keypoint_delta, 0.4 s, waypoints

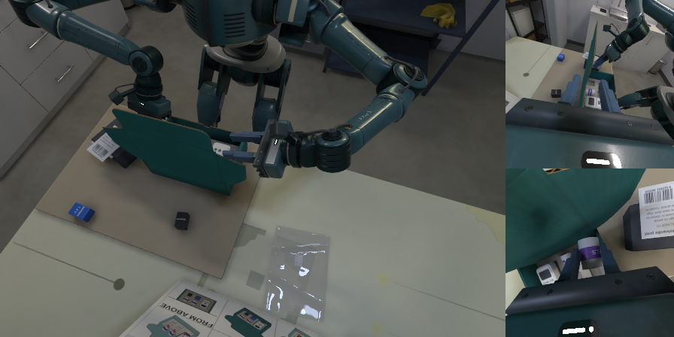R -295 647 444, -18 89 -43, -86 7 51, 36. L -47 497 315, -90 34 28, 30 0 96, 35. Base. Camera 810, -1 89 46, 100 1 0

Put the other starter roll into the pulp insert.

R531550509496482478505475450 L500500500 B500500500
